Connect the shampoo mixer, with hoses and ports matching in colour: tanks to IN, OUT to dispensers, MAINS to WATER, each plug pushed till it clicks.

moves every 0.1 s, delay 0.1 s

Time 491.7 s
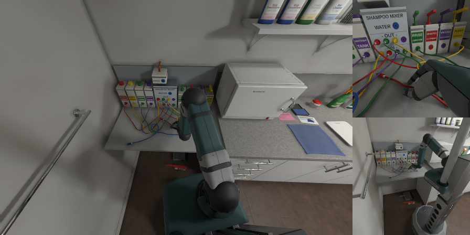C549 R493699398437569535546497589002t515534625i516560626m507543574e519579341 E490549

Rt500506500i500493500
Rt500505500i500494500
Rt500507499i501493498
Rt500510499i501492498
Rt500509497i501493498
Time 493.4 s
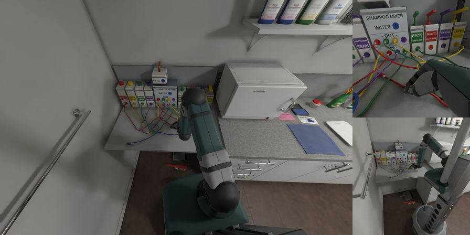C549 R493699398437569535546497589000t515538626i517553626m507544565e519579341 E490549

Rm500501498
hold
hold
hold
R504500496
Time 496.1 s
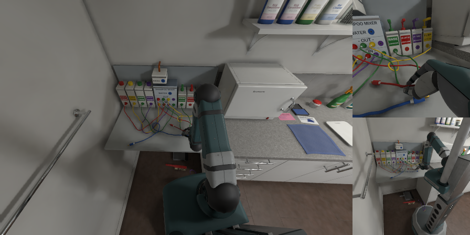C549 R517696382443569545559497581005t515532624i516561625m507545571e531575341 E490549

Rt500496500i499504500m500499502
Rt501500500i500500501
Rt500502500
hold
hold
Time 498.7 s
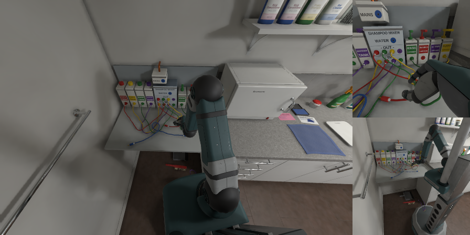C549 R500680392442575533545496589012t515527624i515567626m506544574e525559328 E490549

R476506516497492494500
R479510515498493495500
R484511511499495497500
R491509506499498498500
R497506502
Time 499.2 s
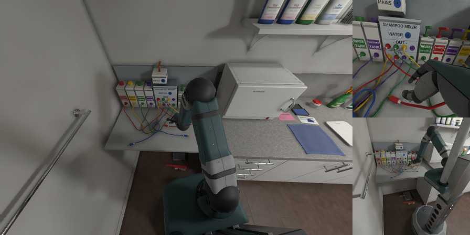C549 R490685399446581523534496594012t515527624i515567626m506544574e521562329 E490549

R499502500500500500500
hold
R500500500
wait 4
R499501500
R496503500500498499500
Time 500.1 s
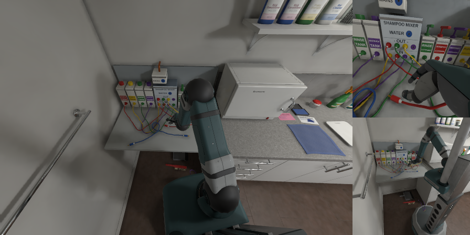C549 R489686399446581522534497594012t515527624i515567626m506544574e520564330 E490549

R493505499500497498500
R490508499499497498500
R489511499499497498500
R489514498500497499500
R489517498500497499500
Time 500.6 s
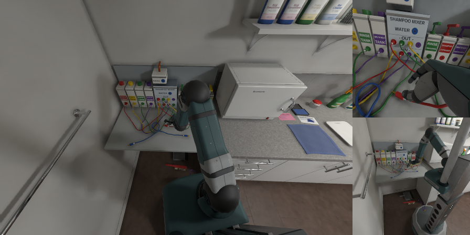C549 R484691398447583519528496596012t515527624i515567626m506544574e517567332 E490549

R490520498
R492521499500498500500
R496517499
R499512500
R500505500
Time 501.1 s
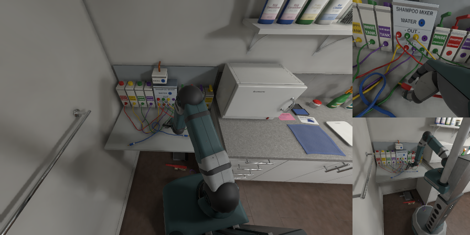C549 R481699398447583517526496597012t515527624i515567626m506544574e514574336 E490549

hold
hold
R500500500t500504500i500495500
hold
Ri500494500
Rt500503500i501494500
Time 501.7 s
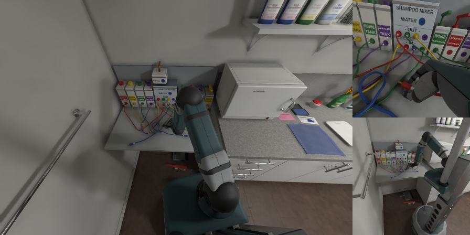C549 R481700398447583517526496597008t515530624i515563626m506544574e513575336 E490549

Rt500503500i501494500
Rt500499500i500498499
Rt501510497i502489496m500500499
Rt502522492i504478490m500500497
Rt503531487i505472486
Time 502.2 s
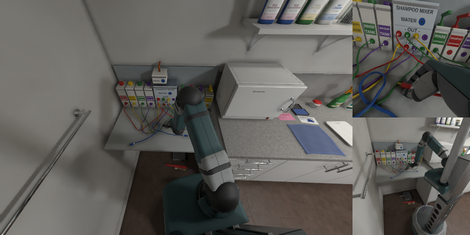C549 R481700398447583517526496597005t515531624i516558625m506544574e513575336 E490549

Rt503529487m500500497
Rt503522492i502478490m500500497
Rt503514496i501485494m500500497
Rt504511497i502487496m500500497
Rt504512496m500500497
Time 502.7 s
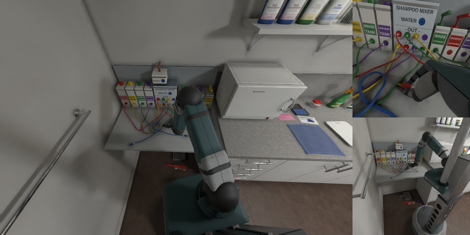C549 R481700398447583517526496597002t514533624i516558625m507544569e513575336 E490549

Rm500500497
hold
Rm500500497
hold
R500499500
R501496500m500501498
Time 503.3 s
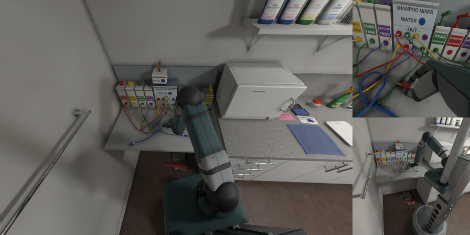C549 R481700398447583517526496597003t516533624i517558626m507544564e513575336 E490549

R504489498500501500500
R509480496499502501500
R520470498497508504500
R530464502494515509500
R536468506492521513500
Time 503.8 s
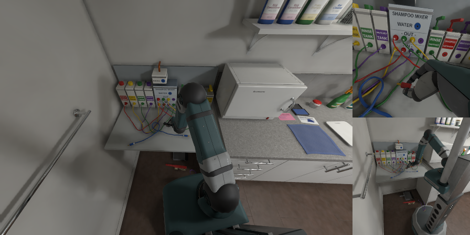C549 R487690397445581519533500594003t516533624i517558626m507545562e519564331 E490549

R537476510490524516500t502515495i501483493
R536485514490525517500t503518494i502480492
R535489516490526517500t503521492i503478490
R535493517490526517500t504524490i505476488
R534495518491527517500t504527488i505473486
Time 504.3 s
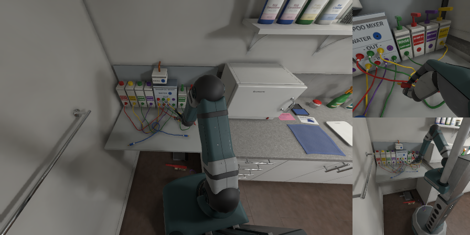C549 R503680403435569531563527573003t516533624i517558626m507545562e527558327 E490549

R534498519492527517500t504528488i503472485
R533500521492527517500
R533503524492527517500i506472486
R533505527493527516500
R533510533493527515500
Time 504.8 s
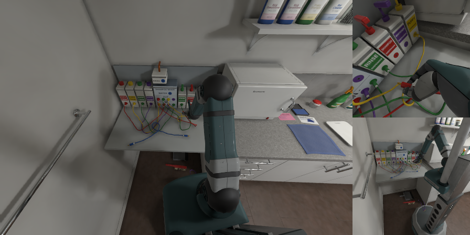C549 R519679414436555553576557532002t517534624i516557625m507545562e534560330 E490549

R531514538494525514500
R525520542496519510500
R518524542498511506500
R510522534499505502500
R504517524
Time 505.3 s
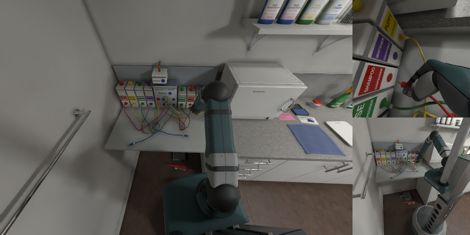C549 R532687435448549570567574498002t517534624i516557625m507545562e538573340 E490549

R501508512
R500503504t502522492i504478491
Rt501514495i503485494m500501499
Rt500512496i502487495
hold
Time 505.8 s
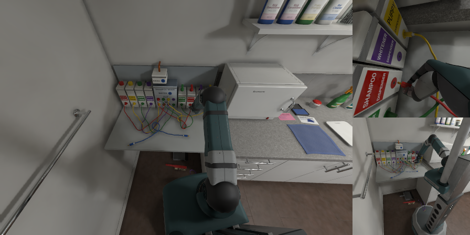C549 R533692441449549571567574497003t517533624i517558625m507546562e539580344 E490549

Rm500499501
hold
hold
R500499501
R500499501500499499500
R501499501500498499500
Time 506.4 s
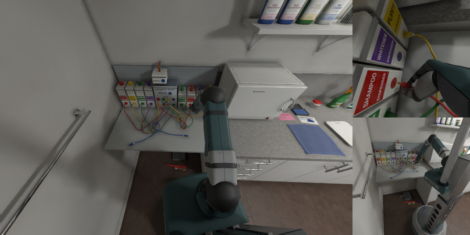C549 R533691441449549571567574497003t516533624i516558625m507545563e539580344 E490549

R501499501500498498500
R500498501500497498500
R500498502500497498500
R500498502500497498500
R501499502499497498500
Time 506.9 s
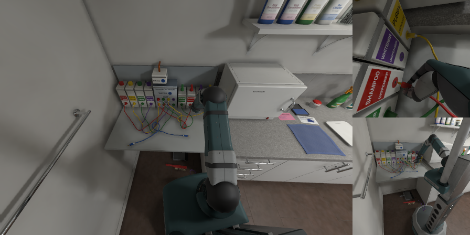C549 R533691442447550568569572500003t516533624i516558625m507545563e539580344 E490549

R501498502499497498500
R501498502500498499500
R500499502500499499500
R500500501500499499500
R499501502
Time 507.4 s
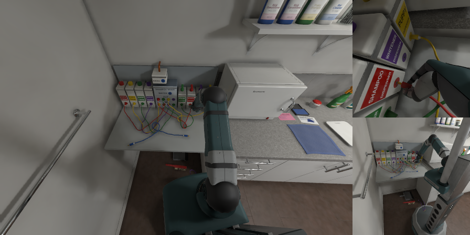C549 R533690443446552566571570502003t516533624i516558625m507545563e539580344 E490549

R499503503
R499503504500500500500
R500502504
R500500504
R501499504
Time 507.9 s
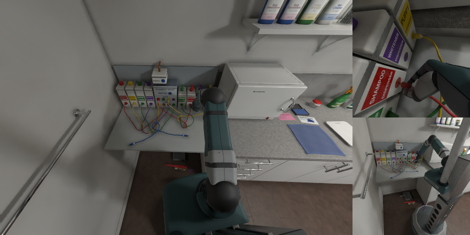C549 R533691445446553566572570503003t516533624i516558625m507545563e539582345 E490549

hold
Rt502516495i503484494
Rt502518494i503481492
Rt503521492i504478490
Rt503524491i505475489
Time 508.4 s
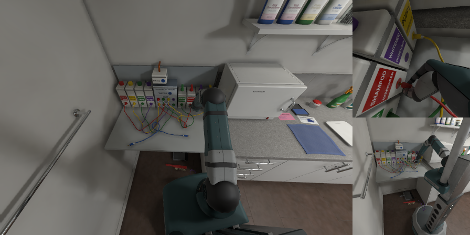C549 R533691445446553565572570503003t515533624i516558625m507545563e539582345 E490549

Rt504527489i506473487
Rt504528488i505472486
hold
Rt504531485i506469483
R499498505t505533484i507467481
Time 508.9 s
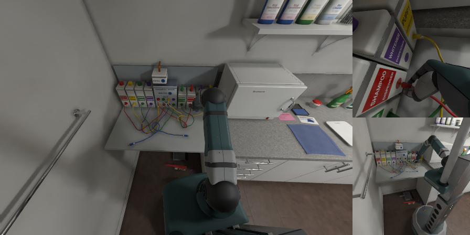C549 R533691445446553565572570503002t515534624i516558625m507545563e539582345 E490549

R498498507t505534483i507466480
R498497509
R498497511
R498497511
R498496511
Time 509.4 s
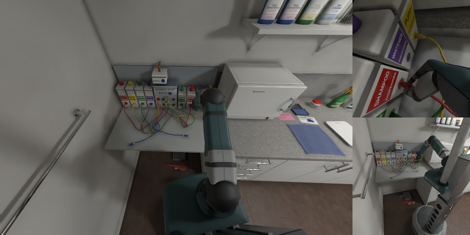C549 R533691447446553565571570502001t515535623i516558625m507545563e539584346 E490549

R498496513
R498496515
R497495515502499500500
R497495512t507531485i508464480
R499497507
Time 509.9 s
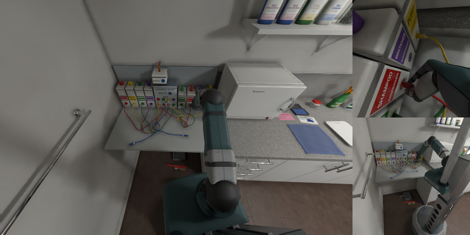C549 R532691449446554564572570502001t512537622i516560626m507545563e539585347 E490549

R501499502502500500500
R501500502
hold
hold
R499499504501500500500
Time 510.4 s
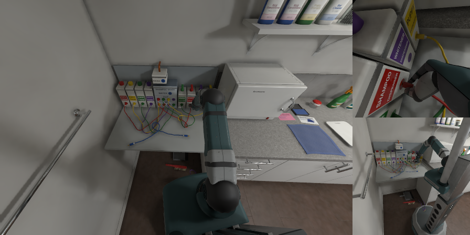C549 R533691448446553565572570503001t513536623i516559625m507545563e539584346 E490549

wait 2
R500498504t507537480i509459475
Rt508538478i510458473
R499497505
R499497507
R499497508i510457472
R498497510
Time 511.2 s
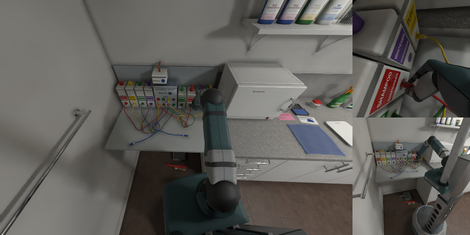C549 R533691448446553565571570502000t512537622i516560625m507545563e539584346 E490549

R498496511
R498496512
R498496514
R498496515
R497495515
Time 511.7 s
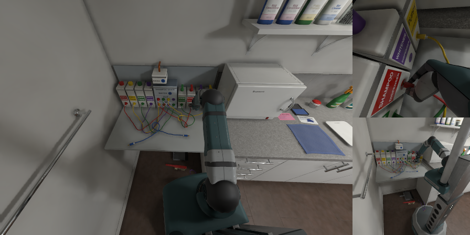C549 R533691449446554565571570501000t509538621i515561626m507545563e539585347 E490549

hold
hold
R498497513
R499497512
R500497510
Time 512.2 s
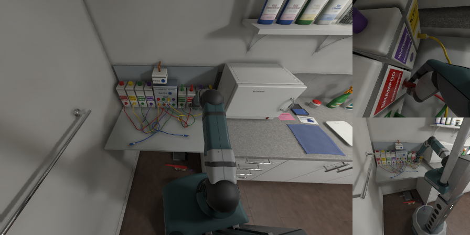C549 R532691450446554565571570501000t508540620i515560625m507545563e539586347 E490549

R501497504t512533481
R502497500
R501497500
hold
R502496501
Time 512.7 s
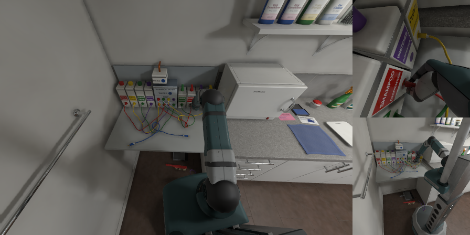C549 R532691449446553565571570502000t510540621i516559625m507545563e539585346 E490549

R501496501
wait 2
R501498500t507527487i507466482
R500500499t502510497i502488496
Rt500499500i500501500
R500499499t500498500i500504500
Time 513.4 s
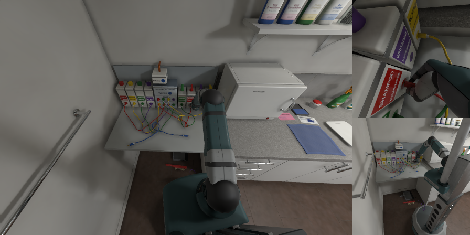C549 R532691449446553565571570503000t510538621i516559625m507545563e539585346 E490549

R500499495500500500500t500497499i499505500
R501498490499501501500
R502498488499502501500
R502499488498502501500t500499500
R501499488
